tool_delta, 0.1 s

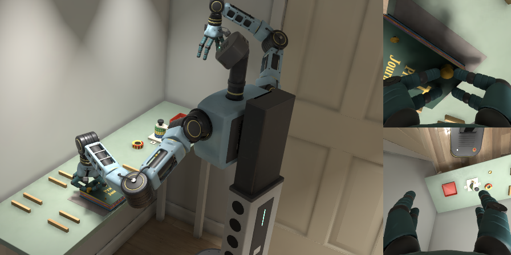R 147 688 1982, 0 100 0, -69 0 -72, 112, tips 19 -66 131, 19 66 131, -19 66 131, -19 -66 131. L -303 1073 1420, 0 100 9, -100 0 -5, 18, tips 19 16 109, 19 -18 109, -19 -16 109, -19 15 109. Base. Camera 1104, 4 48 88, 100 -8 0

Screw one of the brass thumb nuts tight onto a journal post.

R500500500500500500500t500500500i500500500m500500500r500500500 L501500501500500500502t500502500i500500501m500505500r500495500 B500500500
